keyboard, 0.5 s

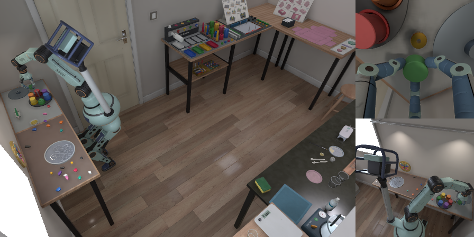R -1277 1350 1705, 0 100 0, -89 -1 46, 37, tips 0 -25 146, 24 14 146, -23 14 146. Base. Camera 1411, 1 71 70, 100 -1 0

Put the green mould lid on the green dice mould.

> d59 r65 s68 q3 x15
